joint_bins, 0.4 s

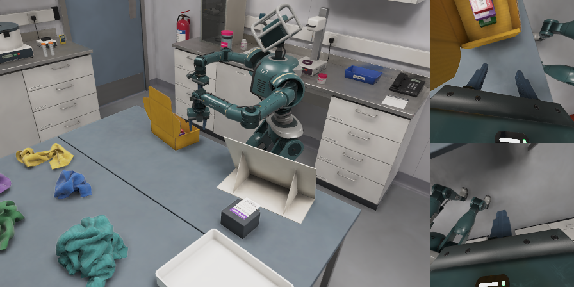R joints 72 65 -71 116 85 -97 13, 399 -291 160, -1 -1 -100, 59 -81 0, 0. L joints 82 40 -83 96 91 -82 -34, 486 134 153, 1 -22 -98, -100 -2 0, 60. Torso joints 401. Base. Camera 750 1685 1028, -20 -83 -53, -98 20 4

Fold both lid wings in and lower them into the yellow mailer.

128 128 128 128 128 128 128 0 128 128 128 128 128 128 128 139 128 139 75 155
